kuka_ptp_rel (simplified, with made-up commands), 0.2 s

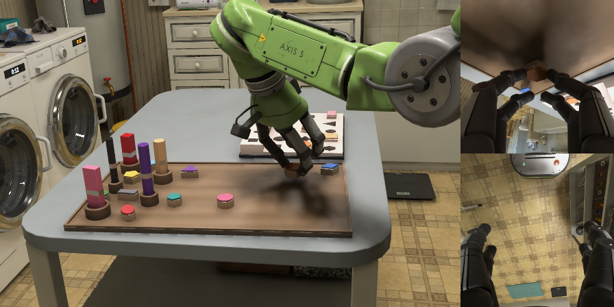R joints -29 -37 88 60 122 146 60, 388 -28 127, 0 0 -100, 0 100 0, 126, tips 18 -74 147, 18 74 147, -18 74 147, -18 -74 147. L joints 62 -34 67 68 71 -128 -134, 326 436 45, 35 -23 -91, 54 84 0, 25, tips 19 19 147, 18 -21 147, -18 -12 145, -18 13 145. Torso joints 784. Base. Camera -523 235 401, 87 33 -37, 34 -94 -5

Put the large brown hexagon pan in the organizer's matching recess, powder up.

R: PTP_REL {A1 -0.01, A2 0.09, A3 -0.02, A4 -0.08, A5 -0.01, A6 0.01, A7 0.00}
L: PTP_REL {A1 -3.30, A2 0.17, A3 2.68, A4 0.52, A5 -3.01, A6 4.13, A7 10.90}
L: GRIP(9.7)
